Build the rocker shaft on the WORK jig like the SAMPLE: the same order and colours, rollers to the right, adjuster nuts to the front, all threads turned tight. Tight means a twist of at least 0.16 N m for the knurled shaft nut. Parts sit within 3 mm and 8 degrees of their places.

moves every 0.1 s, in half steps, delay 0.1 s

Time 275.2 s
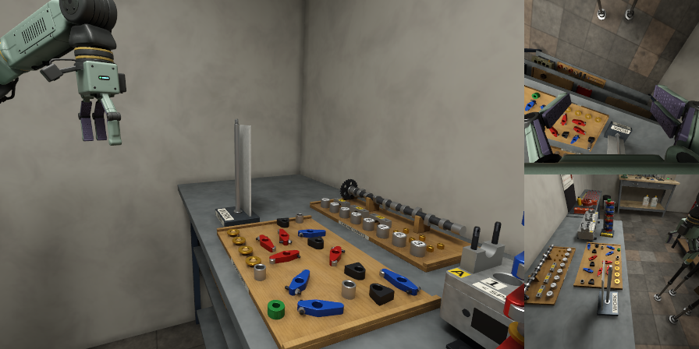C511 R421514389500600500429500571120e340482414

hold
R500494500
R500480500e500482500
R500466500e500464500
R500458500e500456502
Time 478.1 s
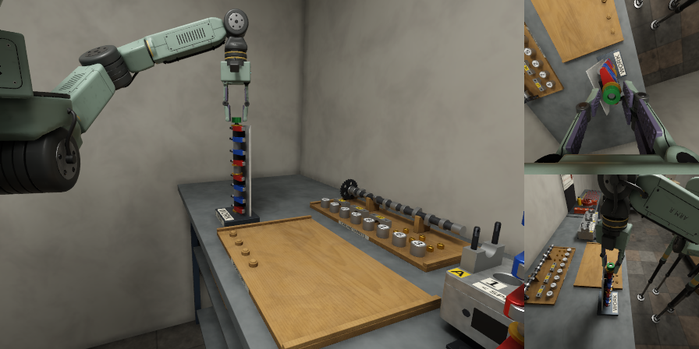C511 R481500461500600500401500486036e400471438

R500500500500392500500e500504502
R500500500500392500500
R500502500500392500500e499506504
R500500500500394500500
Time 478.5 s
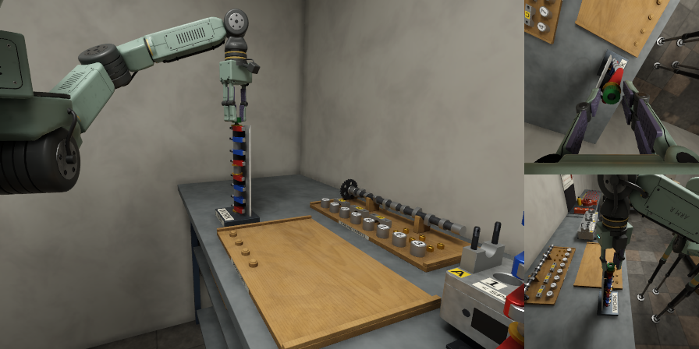C511 R481500461500600500440500420036e400470438

R500500500500392500500e500502502
R500498500500392500500e498498498
R500500500500390500500e500504502
R500500500500392500500e498498498
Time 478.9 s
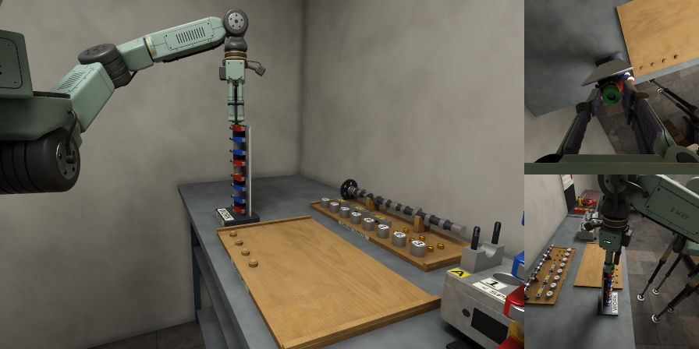C511 R481500461500600500514500401036e400470438

R500500500500392500500e500504502
R500500500500392500500e498500500
R500500500500394500500e500502502
R500500500500392500500e498496498
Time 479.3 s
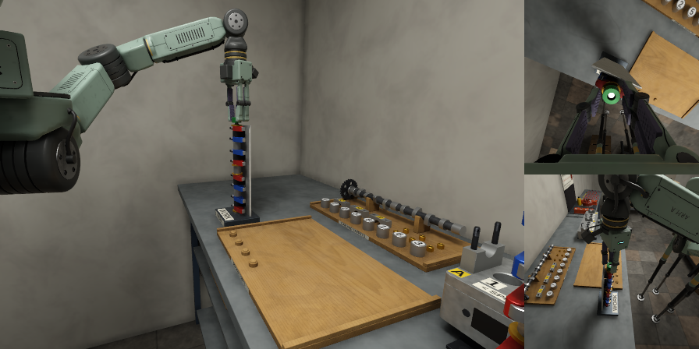C511 R481500461500600500580500440036e399470438

R500500500500392500500e502502502
R500500500500392500500e500498498
R500500500500390500500e502502502
R498500500500392500500e500498498
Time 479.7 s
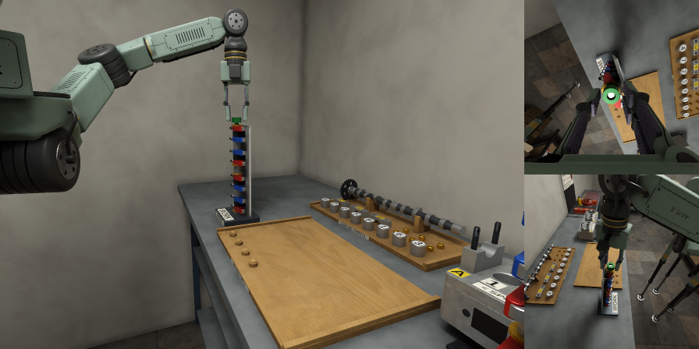C511 R481500461500600500599500514036e399470438

R500500500498392500500e502502502
R500500500498394500500e500498498
R500500500500392500500
R500500500500392500500e499494496
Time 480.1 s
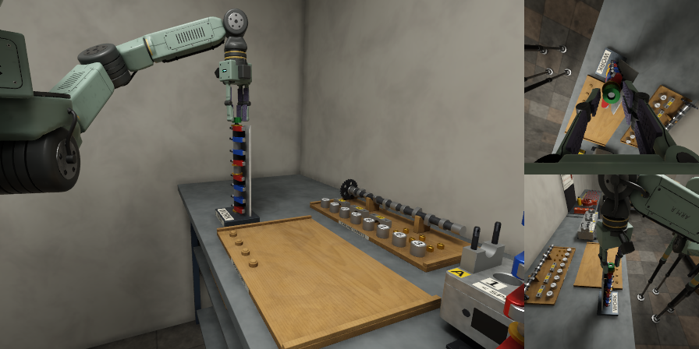C511 R481500461500600500559500580036e399470438

R500498498500394500500
R500502500500416500500e499490494
R500500500500456500500
hold
